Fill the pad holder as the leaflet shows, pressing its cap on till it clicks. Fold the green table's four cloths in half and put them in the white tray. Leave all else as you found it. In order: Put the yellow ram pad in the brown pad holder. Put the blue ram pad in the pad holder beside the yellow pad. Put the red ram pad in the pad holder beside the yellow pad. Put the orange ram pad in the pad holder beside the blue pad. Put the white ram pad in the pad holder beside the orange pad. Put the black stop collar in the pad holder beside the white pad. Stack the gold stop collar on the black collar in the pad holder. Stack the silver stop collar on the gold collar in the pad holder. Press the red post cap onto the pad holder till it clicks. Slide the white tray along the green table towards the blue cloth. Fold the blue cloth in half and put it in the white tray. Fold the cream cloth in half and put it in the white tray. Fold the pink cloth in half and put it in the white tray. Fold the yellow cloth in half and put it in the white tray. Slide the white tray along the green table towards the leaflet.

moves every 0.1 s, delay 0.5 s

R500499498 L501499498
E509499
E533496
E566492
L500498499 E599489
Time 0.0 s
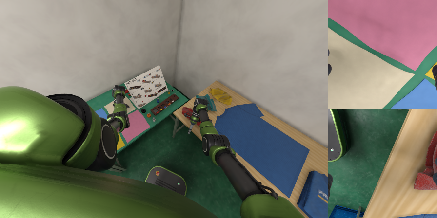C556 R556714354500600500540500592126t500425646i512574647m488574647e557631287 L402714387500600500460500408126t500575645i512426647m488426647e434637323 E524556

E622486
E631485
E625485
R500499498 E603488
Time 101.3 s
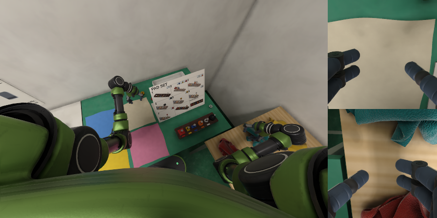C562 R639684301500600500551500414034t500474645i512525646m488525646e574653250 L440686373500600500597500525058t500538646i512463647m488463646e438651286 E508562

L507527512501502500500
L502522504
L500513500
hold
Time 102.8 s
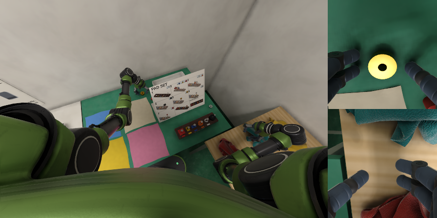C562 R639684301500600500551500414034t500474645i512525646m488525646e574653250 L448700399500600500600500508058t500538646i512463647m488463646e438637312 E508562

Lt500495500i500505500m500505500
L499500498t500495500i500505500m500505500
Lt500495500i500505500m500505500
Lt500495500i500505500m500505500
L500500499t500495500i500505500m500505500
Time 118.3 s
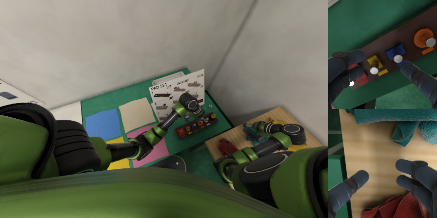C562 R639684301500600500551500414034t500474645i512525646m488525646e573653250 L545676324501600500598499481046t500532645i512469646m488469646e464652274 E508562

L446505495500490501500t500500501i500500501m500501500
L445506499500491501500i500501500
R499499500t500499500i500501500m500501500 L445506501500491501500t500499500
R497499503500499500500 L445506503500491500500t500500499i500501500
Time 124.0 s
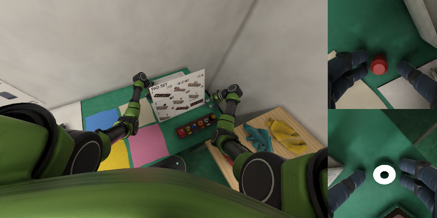C562 R595700365500600500595500469042t500470646i512529647m488529647e573643282 L472700384500600500597500477036t500527645i512474646m488474647e447644302 E508562

Rt500505500i500495500m500493499 Lt500496500i500504500m500505500
Rt500505500i500495500 Lt500496500i500504500
Rt500505500i500499500m500494500 Lt500496500i500505500m500504500
Rt500506500m500495500 Lt500501500i500505500m500505500
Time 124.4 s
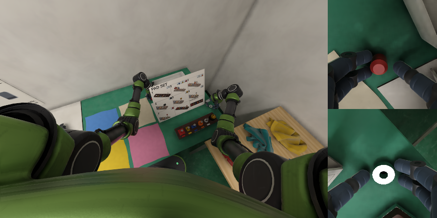C562 R595700365500600499595499469033t500475646i512524647m488528647e573643282 L472700384500600500597500477026t500523645i512479646m488480646e447644302 E508562

Rt500501499m500495500 Lt500499500i500501500m500501500
Rt500504498i500496498m500498499 Lt500495498i500503499m500503499
Rt500507497i500493498m500495498 Lt500489496i500505497m500505497
Rt500512496i500490497m500493497 Lt500488496i500507497m500507497
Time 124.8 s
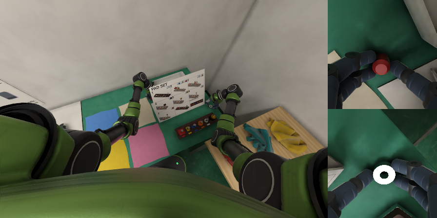C562 R595700365500600500595500470023t500481646i512520647m488521647e573643282 L472700384500600500597500477016t500517645i512484647m488485647e447644302 E508562

Rt500513495 Lt500490496
Rt500512496m500493498 Li500508497m500508497
hold
Lt500491497
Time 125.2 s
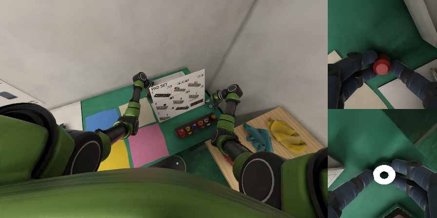C562 R595700365500600500595500470021t500481646i512519647m488519647e573643282 L472699384500600500597500477014t500517645i512485647m488487647e447644302 E508562

hold
hold
R500497498
R500492498500502500500
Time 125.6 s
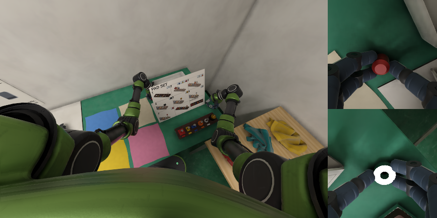C562 R595700365500600500595500470018t500483645i512519646m488519646e573643282 L472700384500600500597500477012t500515644i512485646m488487646e447644302 E508562

R500485498500503500500
R500479498500505500500
R500474496500506500500
R500471495500507500500
R499470492500507500500
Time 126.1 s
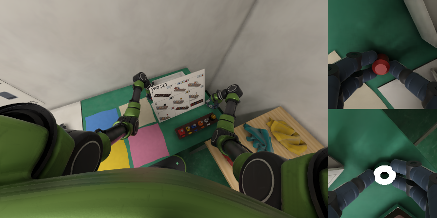C562 R595700365500600500595500470018t500483645i512519646m488519646e573643282 L472700384500600500597500477013t500516645i512485646m488487646e447644301 E508562

R499472488500507500500
R498475482500507500500
R496479477500507500500
R495484474500507500500
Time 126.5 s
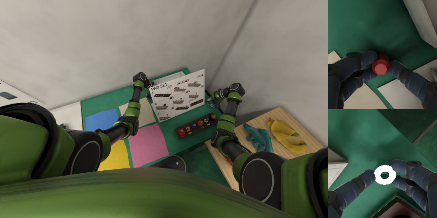C562 R595694364500600500593500464018t500483645i512519647m488519646e573644281 L472700384500600500597500477013t500516645i512485646m488487646e447644301 E508562

R495487472500507500500
R495490471500508500500t500510497i500490497m500491497
R495490470500508500500
R494491470500507500500
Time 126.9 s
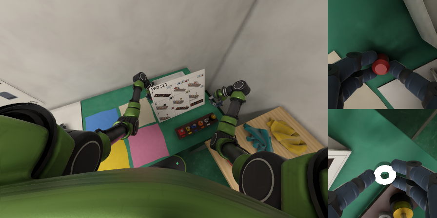C562 R594684361500600500590500456018t500483645i512519647m488519646e572646277 L472700384500600500597500477013t500516645i512485646m488487646e447644301 E508562

R495492470499507500500
R495496473499506500500
R496500476
R497504484500502500500
